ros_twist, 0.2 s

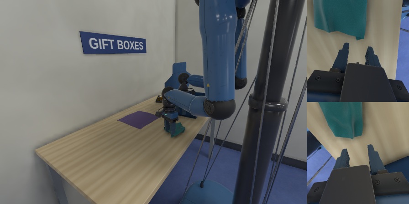R 309 -88 103, 3 8 -100, 95 -32 0, 44. L 296 89 53, -2 -3 -100, -92 38 0, 40. Base. Camera -65 743 471, 56 -77 -31, -82 -57 -4

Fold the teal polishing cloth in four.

right_twist: {linear: {x: 0.000, y: 0.000, z: 0.000}, angular: {x: 0.00, y: 0.00, z: 0.00}}
right_gripper: {position: 0.044}
left_twist: {linear: {x: -0.019, y: -0.036, z: -0.010}, angular: {x: -0.01, y: 0.01, z: -0.10}}
left_gripper: {position: 0.040}
cmd_vel: {linear: {x: 0.000, y: 0.000}, angular: {z: 0.00}}
